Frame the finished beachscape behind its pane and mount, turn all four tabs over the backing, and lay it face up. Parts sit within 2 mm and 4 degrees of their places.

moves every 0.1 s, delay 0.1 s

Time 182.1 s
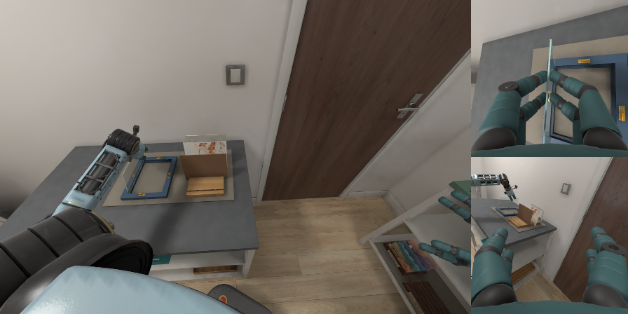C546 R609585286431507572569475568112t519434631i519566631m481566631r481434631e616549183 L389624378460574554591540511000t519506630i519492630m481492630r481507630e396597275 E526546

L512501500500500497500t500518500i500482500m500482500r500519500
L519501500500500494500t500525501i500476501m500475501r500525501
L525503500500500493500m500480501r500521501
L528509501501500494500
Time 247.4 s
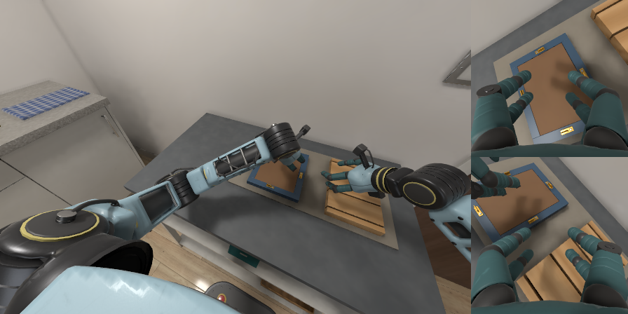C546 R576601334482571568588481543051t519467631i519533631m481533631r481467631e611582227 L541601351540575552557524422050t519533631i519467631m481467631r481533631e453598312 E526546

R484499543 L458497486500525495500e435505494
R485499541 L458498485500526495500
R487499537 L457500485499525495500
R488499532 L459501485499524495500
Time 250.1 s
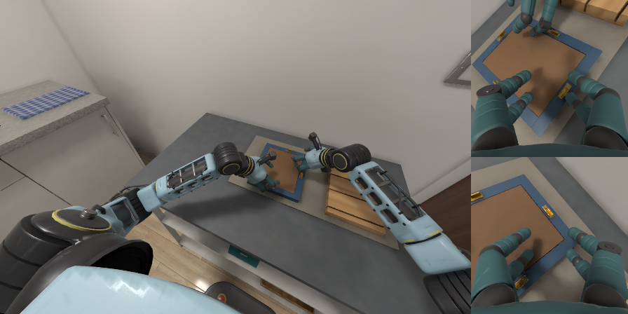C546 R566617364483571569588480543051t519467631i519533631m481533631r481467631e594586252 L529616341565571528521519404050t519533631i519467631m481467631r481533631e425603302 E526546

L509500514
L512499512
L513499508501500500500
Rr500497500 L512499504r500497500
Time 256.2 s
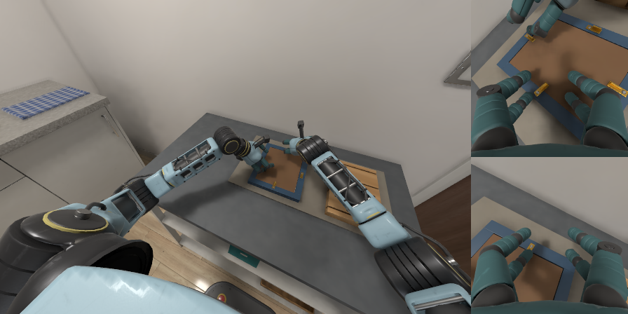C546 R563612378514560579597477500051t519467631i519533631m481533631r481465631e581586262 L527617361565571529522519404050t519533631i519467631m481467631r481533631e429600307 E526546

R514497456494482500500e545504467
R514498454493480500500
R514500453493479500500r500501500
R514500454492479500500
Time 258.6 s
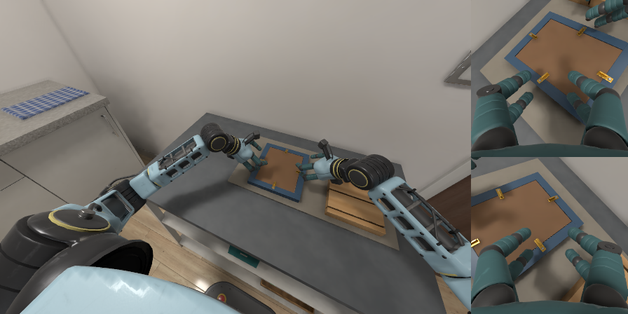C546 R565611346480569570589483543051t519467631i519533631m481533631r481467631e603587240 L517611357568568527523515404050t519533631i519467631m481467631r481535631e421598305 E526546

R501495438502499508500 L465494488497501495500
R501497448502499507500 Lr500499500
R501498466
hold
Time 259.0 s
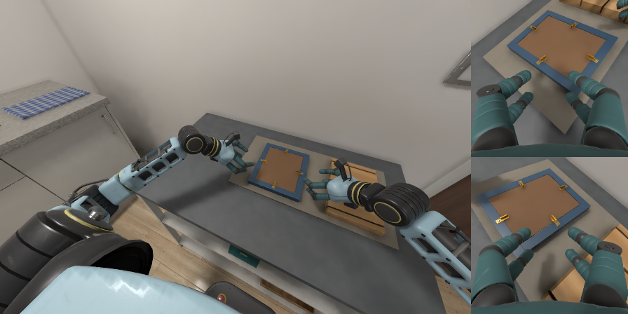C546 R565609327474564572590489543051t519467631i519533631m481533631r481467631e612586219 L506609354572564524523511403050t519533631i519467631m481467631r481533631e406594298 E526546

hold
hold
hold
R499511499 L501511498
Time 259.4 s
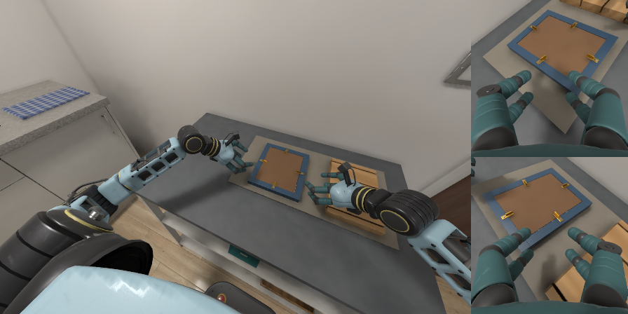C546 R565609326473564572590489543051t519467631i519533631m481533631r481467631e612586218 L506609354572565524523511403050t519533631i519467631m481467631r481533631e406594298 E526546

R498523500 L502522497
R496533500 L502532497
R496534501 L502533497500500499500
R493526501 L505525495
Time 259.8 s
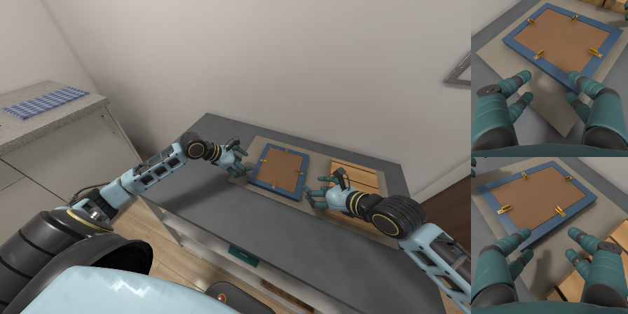C546 R565616326473564572589489543051t519467631i519533631m481533631r481467631e611588217 L507616354572565524523511403050t519533631i519467631m481467631r481533631e406596296 E526546

R491515503e495506506 L508514494
R490506503 L509505494
R491501504 L509501495
L506500496
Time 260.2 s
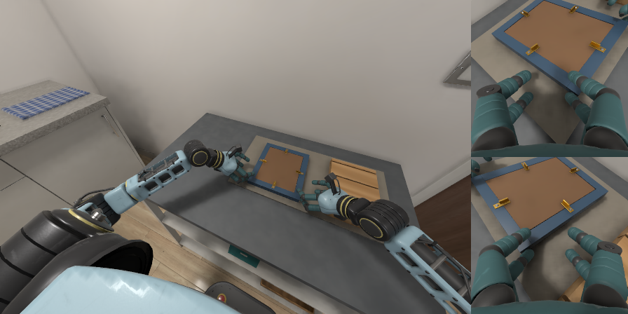C546 R562622327473564572589489543051t519467631i519533631m481533631r481470630e609591218 L509621353573564524523511403050t519533631i519467631m481467631r481530630e408598295 E526546

hold
R497499500r500493501 Lr500507501
Rr500491502 Lr500509501
Rr500490502 Lr500510502
Rr500488502 Lr500512502
R498494500r500487502 L501494498r500513502
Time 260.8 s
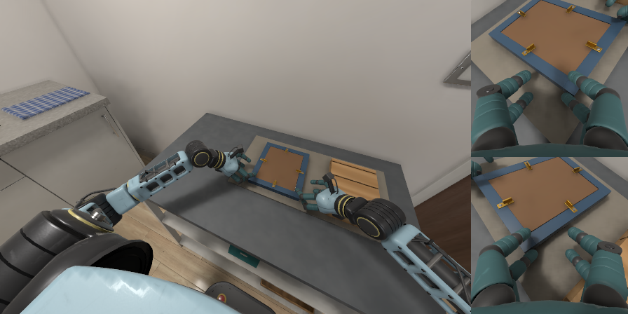C546 R561622328473565572589489543051t519467631i519533631m481533631r481473630e609591219 L510621352573564524523511403050t519533631i519467631m481467631r481527630e408599295 E526546

R498486499r500486502 L501486498r500514502
R498474499r500485501 L501474497r500515502
R497463498r500484501 L501463496r500516501
R496454496r500483501 L500454495r500517501
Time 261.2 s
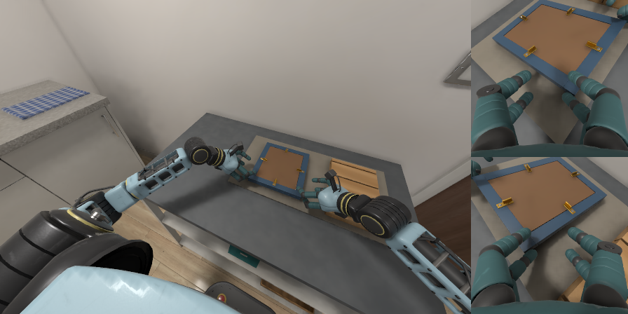C546 R561617327473565571589489544051t519467631i519533631m481533631r481472631e609590219 L509617352572564524523511403050t519533631i519467631m481467631r481528631e408598295 E526546

R495448495500501501500r500482501 L500448493r500518501
R494445494r500482501 L499445492r500518501
R493443493r500481501 L499443491r500519501
R493443491r500480501 L498443490
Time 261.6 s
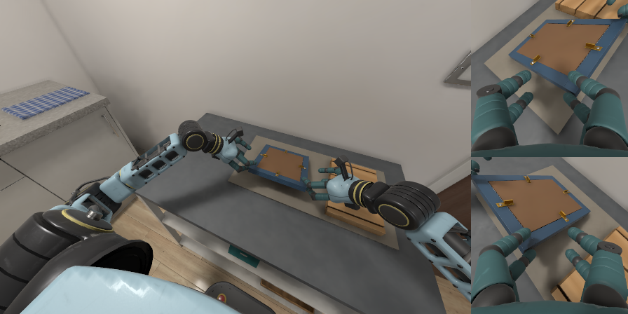C546 R561602326474565571590489543051t519467631i519533631m481533631r481471631e611586221 L508601351572565524523511403050t519533631i519467631m481467631r481529631e408594299 E526546

R492443490501501501500r500480500e506481514 L498443488r500520500
R492443490r500479500 L497443487500499499500
R491443489501502501500r500479500 L497444486r500520500
R491445489r500479500 L497445486499498499500r500521500
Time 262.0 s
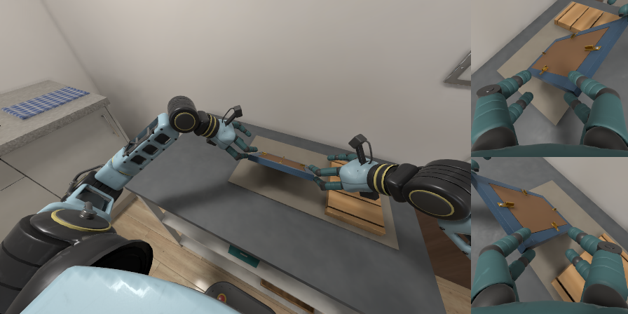C546 R560584323475565571590488543051t519467631i519533631m481533631r481469631e613580225 L507583348572565525523512403050t519533631i519467631m481467631r481531631e409589305 E526546

R491447489r500479500 L498448487499498498500
R496457498r500478500 L502457496499498498500r500521500
R504471515501502502500 L510472512r500522500
R513486533r500477500 L518486530499498499500
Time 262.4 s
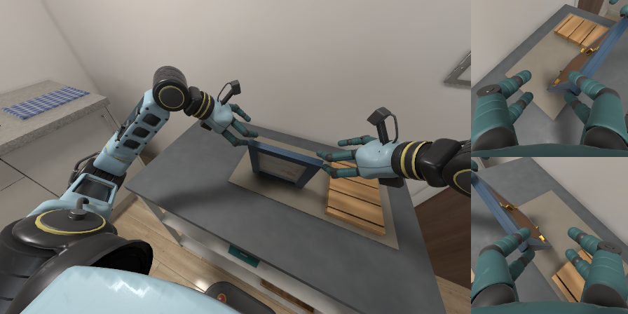C546 R559567321475565572590488542051t519467631i519533631m481533631r481469631e614573233 L506567347572565526524511404050t519533631i519467631m481467631r481531631e413582313 E526546

R519495547 L525495544r500522500
R522501553501502501500 L528501551500497499500r500523500
R523505555501503501500r500477499 L529504553
R523508555 L529508553500497498500r500523500
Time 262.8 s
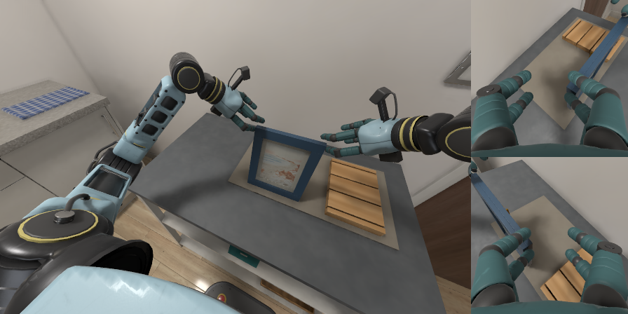C546 R566567334476565572591489541051t519467631i519533631m481533631r481468631e611572238 L512566360571565526525511404050t519533631i519467631m481467631r481532631e420581318 E526546

R523512555 L529512552500497498500
R522517554502503501500e483497527 L529517551r500523499
R522521554 L529521550
R521526552 L528526548501497499500
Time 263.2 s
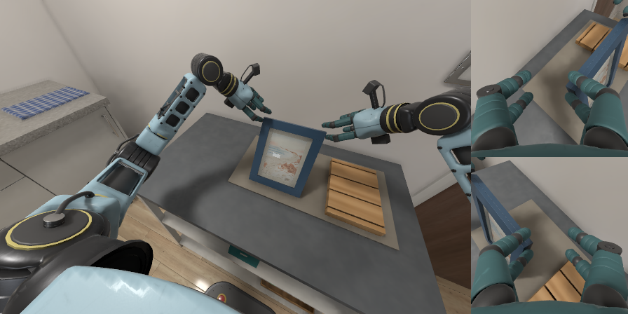C546 R575572354477566572591489539051t519467631i519533631m481533631r481467631e605571248 L521572380571565527527510404050t519533631i519467631m481467631r481532631e434579323 E526546

R520529550502503501500 L527529546r500523499
R518534546 L525535543r500523499
R516539542 L524539539
R512546535r500478500 L520546532500498498500
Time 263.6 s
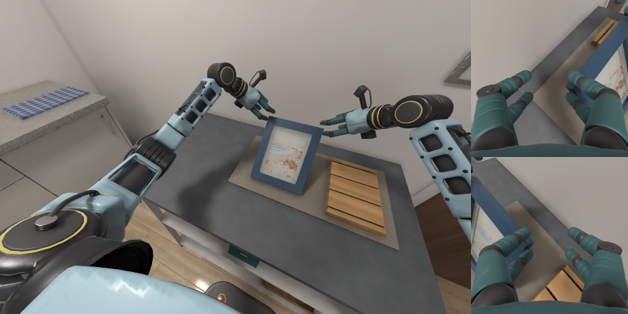C546 R583583369478565573592489538051t519467631i519533631m481533631r481466631e598571256 L528582395571565528528511404050t519533631i519467631m481467631r481534631e445577325 E526546

R508552526 L516552522
R502557515r500479500 L511557512
R498560506 L507560502
R495559500 L504559497
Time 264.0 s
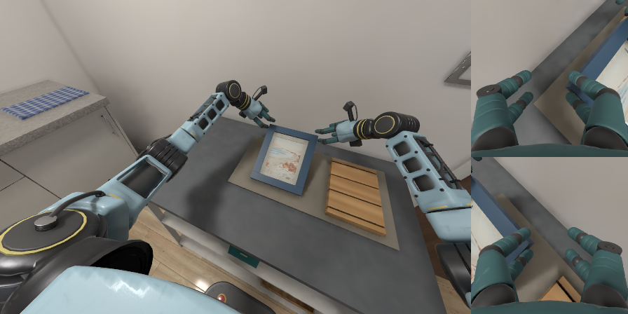C546 R586600376479565573592489537051t519467631i519533631m481533631r481466631e593575259 L531600402571565528528511405050t519533631i519467631m481467631r481534631e451580323 E526546

R494555497 L503556493
R493548496e492516498 L502548493
R493539497e492512499 L502539493
R494527498 L503527494r500521499
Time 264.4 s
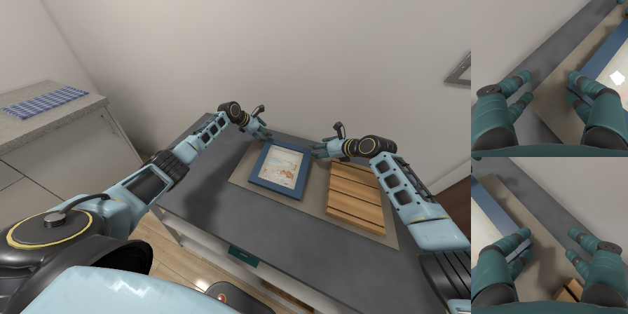C546 R586617375479565573592488537051t519467631i519533631m481533631r481466631e591581257 L531617401571565529528511405050t519533631i519467631m481467631r481534631e451586320 E526546

R494515499r500480499 L503515495
L504506495
Lr500521500
R496502500
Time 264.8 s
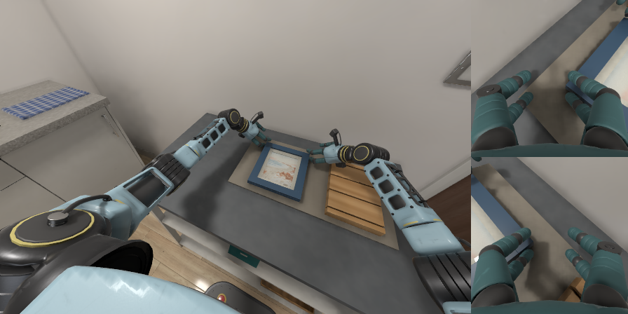C546 R586620375479564573592488537051t519467631i519533631m481533631r481467631e590583258 L531620401571564529529511405050t519533631i519467631m481467631r481533631e451588320 E526546

Lr500522500
hold
R497501500 L504501498
R501502500 L501501501
R506502500 L498501505
R511501501 L494501509r500521500
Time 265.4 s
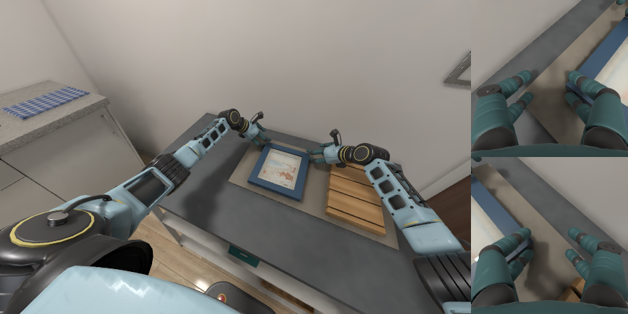C546 R586621375479565573592489537051t519467631i519533631m481533631r481465631e590583258 L531620401571564529529511405050t519533631i519467631m481467631r481535631e452587320 E526546

R515498500r500484500 L491498511
R518492497r500489500 L487493512r500512499
R520484493r500496500 L483484511r500505499
R517469485r500512500 L478469504r500489500
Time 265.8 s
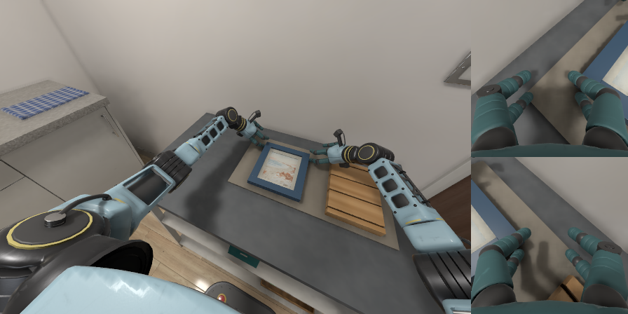C546 R591620375478564573592489537051t519467631i519533631m481533631r481449631e591581258 L528620405571564529529510405050t519533631i519467631m481467631r481552631e452585321 E526546

R513456477500500500500r500516500 L475455495r500483500e471494504
R506448468r500515500 L472448484r500484500
R500448461 L471449474
R494452454 L469454465
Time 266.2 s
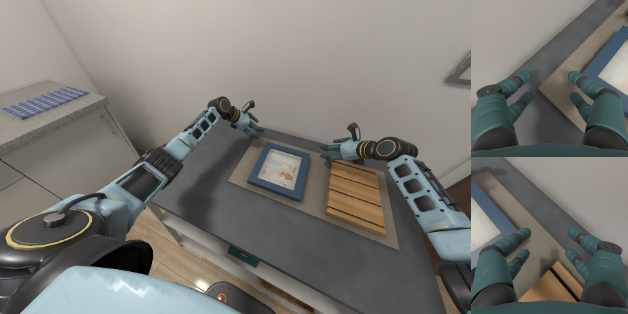C546 R595609369479564574593489536051t519467631i519533631m481533631r481462632e597580252 L521608404571564529530511405050t519533631i519467631m481467631r481538632e444584321 E526546

R489458449e529497461 L469457459
R486461446e527495460 L468460455
R485464447 L470464455
R488475461 L478474466
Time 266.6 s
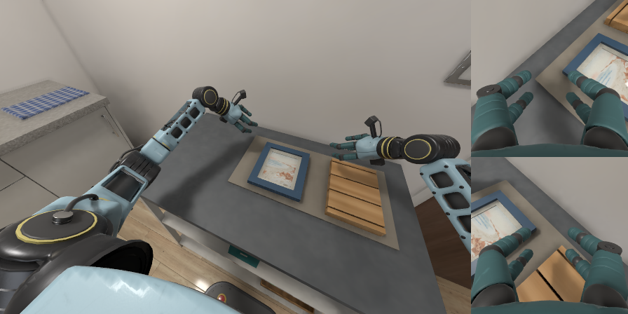C546 R592594354479564574593489536051t519467631i519533631m481533631r481466632e607580240 L511594393571564530530511405050t519533631i519467631m481467631r481534631e429585318 E526546

R493486477 L488486480
hold
hold
hold
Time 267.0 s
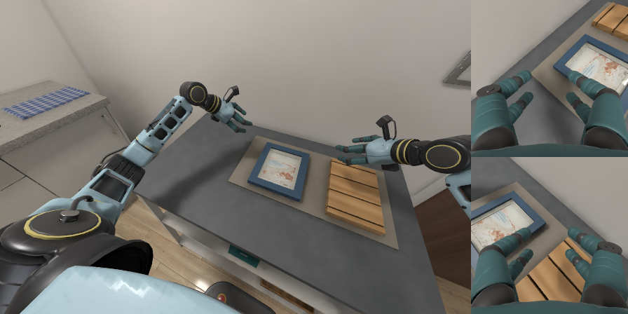C546 R590588345479564574593489536051t519467631i519533631m481533631r481466632e611579233 L506588385571564529530511405050t519533631i519467631m481467631r481534631e421585316 E526546

hold
hold
hold
hold
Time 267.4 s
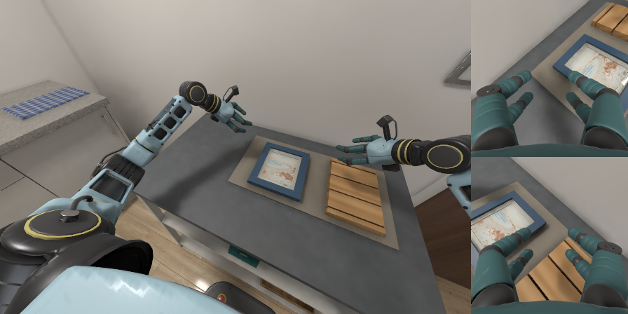C546 R590588345478564574592489536051t519467631i519533631m481533631r481466632e611579233 L506588385571564529529510405050t519533631i519467631m481467631r481534631e421585316 E526546

L500499499
hold
hold
hold
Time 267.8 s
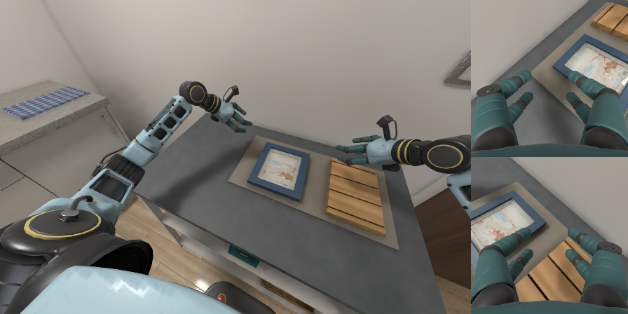C546 R590588345478564573592489537051t519467631i519533631m481533631r481466632e611579233 L506588385571564529529510405050t519533631i519467631m481467631r481534631e421584316 E526546

hold
hold
hold
hold
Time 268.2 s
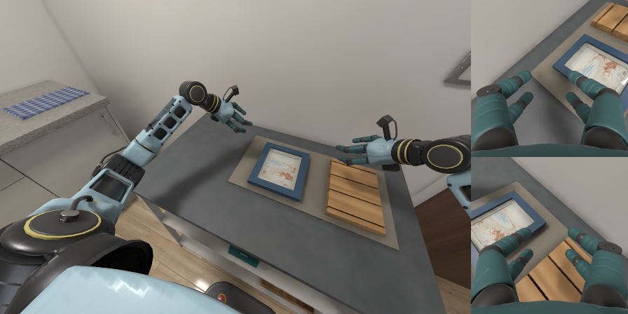C546 R590588345478564574592489537051t519467631i519533631m481533631r481466632e611579233 L506588385571564529529510405050t519533631i519467631m481467631r481534631e421584316 E526546

done
